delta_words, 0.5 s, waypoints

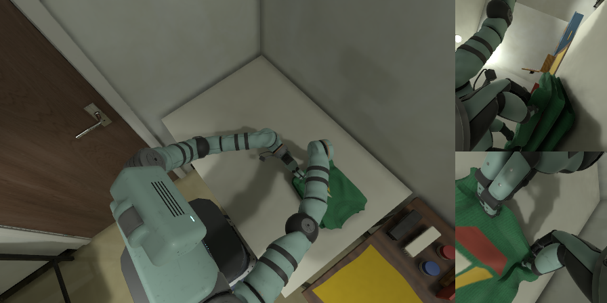R 274 1014 380, 57 78 -24, -37 50 78, 2, tips 15 34 103, 18 49 105, 3 48 105. L 176 1016 332, 56 76 -33, -35 58 74, 0, tips 14 -38 101, 18 -52 105, 4 -50 105. Base. Camera 1859, -11 91 41, 99 12 0

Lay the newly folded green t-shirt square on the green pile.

R down 1 away 1 tipleft 1 open 23t498485501i500511500m500513500 L right 0 open 24t499519503i500492500m499490500 B500500500
